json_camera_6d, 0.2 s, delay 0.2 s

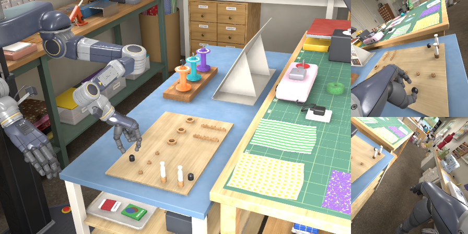R -370 131 1120, 5 87 48, 85 22 -48, 96, tips 15 -12 123, 21 106 124, 4 106 125, -13 107 122, -28 104 102. L -155 108 1379, 9 94 32, -97 15 -16, 17, tips 15 -25 124, 15 -70 126, 6 -43 74, -10 -40 66, -21 -39 60. Base. Camera 808, -5 -87 -48
{"right": {"position": [-0.370, 0.131, 1.120], "rotation": [0.526, -0.435, 0.731, 0.849, 0.219, -0.481], "gripper": 0.096, "thumb": [0.015, -0.012, 0.123], "index": [0.021, 0.106, 0.124], "middle": [0.004, 0.106, 0.125], "ring": [-0.013, 0.107, 0.122], "little": [-0.028, 0.104, 0.102]}, "left": {"position": [-0.155, 0.108, 1.379], "rotation": [0.204, 0.300, -0.932, -0.975, 0.152, -0.164], "gripper": 0.017, "thumb": [0.015, -0.025, 0.124], "index": [0.015, -0.070, 0.126], "middle": [0.006, -0.043, 0.074], "ring": [-0.010, -0.040, 0.066], "little": [-0.021, -0.039, 0.060]}, "base": [0.000, 0.000, 0.000]}

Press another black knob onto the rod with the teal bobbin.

{"right": {"position": [-0.370, 0.131, 1.120], "rotation": [0.526, -0.434, 0.731, 0.849, 0.218, -0.481], "gripper": 0.096, "thumb": [0.015, -0.012, 0.123], "index": [0.021, 0.106, 0.124], "middle": [0.004, 0.106, 0.125], "ring": [-0.013, 0.107, 0.122], "little": [-0.028, 0.104, 0.102]}, "left": {"position": [-0.154, 0.107, 1.381], "rotation": [0.204, 0.300, -0.932, -0.975, 0.152, -0.164], "gripper": 0.017, "thumb": [0.015, -0.025, 0.124], "index": [0.015, -0.069, 0.126], "middle": [0.006, -0.044, 0.074], "ring": [-0.010, -0.040, 0.065], "little": [-0.021, -0.039, 0.060]}, "base": [0.000, 0.000, 0.000]}
